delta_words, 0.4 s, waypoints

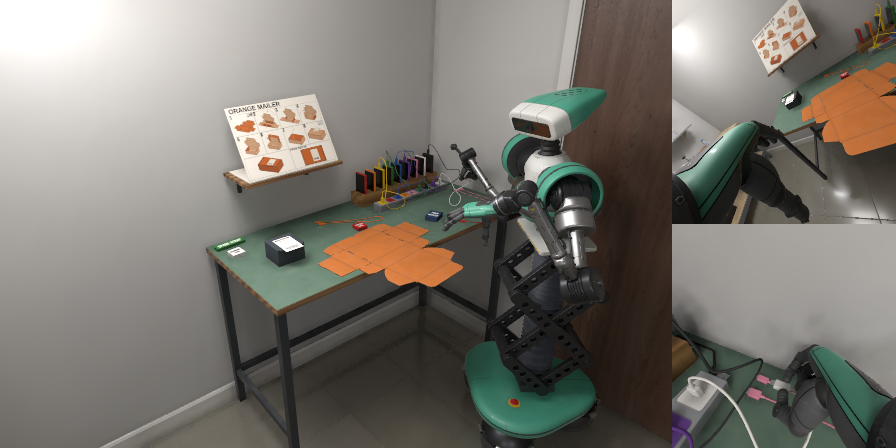R 617 841 2300, -24 91 32, 81 0 59, 2, tips 18 35 106, 18 59 108, 6 45 66, -10 42 58, -22 41 53. L 361 634 1276, -23 96 15, 82 27 -51, 96, tips 15 12 123, 21 -106 124, 4 -106 125, -13 -107 122, -28 -104 102. Base. Camera 1763, -2 42 91, 100 4 0

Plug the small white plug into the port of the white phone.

R left 10 down 41 away 15 close 2t500503498i501497499m500500500r500500500l501500500 L right 0 tipaway 1 B500500500
